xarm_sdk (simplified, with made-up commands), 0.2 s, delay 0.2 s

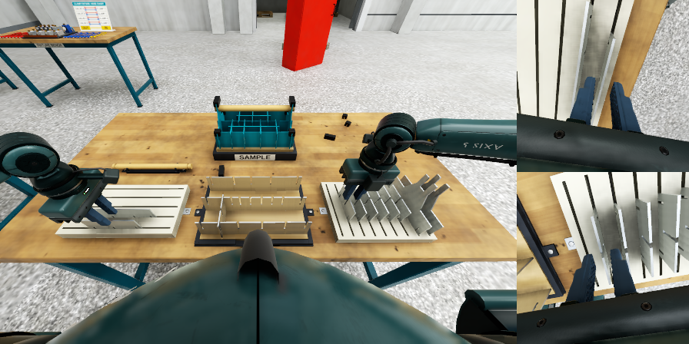R 395 -263 93, 0 0 -100, 0 -100 0, 20. L 327 380 98, 0 0 -100, -100 0 0, 20. Base. Head 0 48. Camera 108 0 506, 67 0 -74, 0 -100 0
right.set_servo_cartesian([394.6, -263.2, 92.8, 180.0, -0.1, 0.0])
right.set_gripper_position(156)
left.set_servo_cartesian([326.7, 380.5, 98.4, -180.0, -0.2, -89.9])
left.set_gripper_position(158)
base.move(0.0, 0.0, 0.0)
head.move(-0.1, 48.0)

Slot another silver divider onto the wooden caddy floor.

right.set_servo_cartesian([394.7, -263.4, 63.7, 180.0, -0.1, 0.5])
left.set_servo_cartesian([326.9, 380.3, 98.6, -180.0, -0.2, -89.9])
base.move(0.0, -0.1, 0.0)
